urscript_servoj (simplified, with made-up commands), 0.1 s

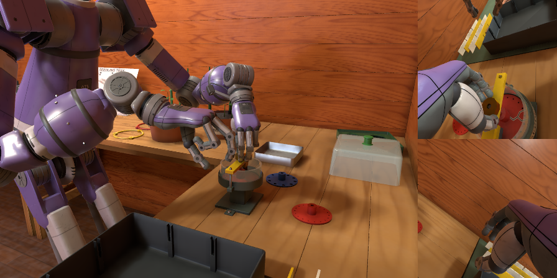R joints 35 30 -31 124 1 -63 37, 519 -107 212, 47 8 -88, 87 15 47, 39, tips 15 20 124, 24 74 125, 6 74 126, -10 40 66. L joints 47 32 -29 104 55 -76 -18, 483 113 142, 0 0 -100, -60 80 0, 32, tips 15 -25 123, 24 -72 125, 6 -72 124, -10 -40 65. Torso joints 488. Base. Camera 779 -631 434, -45 84 -30, 88 47 -1
right: servoj([0.6066, 0.5238, -0.5350, 2.1679, 0.0248, -1.1075, 0.6414])
right: rq_move(152)
right: set_thumb([0.015, 0.020, 0.124])
right: set_index([0.024, 0.074, 0.125])
right: set_middle([0.006, 0.074, 0.126])
right: set_ring([-0.010, 0.040, 0.066])
left: servoj([0.8119, 0.5622, -0.5101, 1.8232, 0.9512, -1.3240, -0.3077])
left: rq_move(171)
left: set_thumb([0.015, -0.025, 0.123])
left: set_index([0.024, -0.072, 0.125])
left: set_middle([0.006, -0.072, 0.124])
left: set_ring([-0.010, -0.040, 0.065])
set_torso([0.488])
set_base([0.000, 0.000, 0.0000])

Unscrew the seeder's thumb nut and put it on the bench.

right: rq_move(151)
right: set_ring([-0.010, 0.040, 0.067])
left: servoj([0.8123, 0.5610, -0.5103, 1.8234, 0.9490, -1.3246, -0.3040])
left: rq_move(161)
left: set_thumb([0.015, -0.021, 0.124])
left: set_index([0.024, -0.070, 0.126])
left: set_middle([0.006, -0.070, 0.125])
left: set_ring([-0.010, -0.040, 0.067])
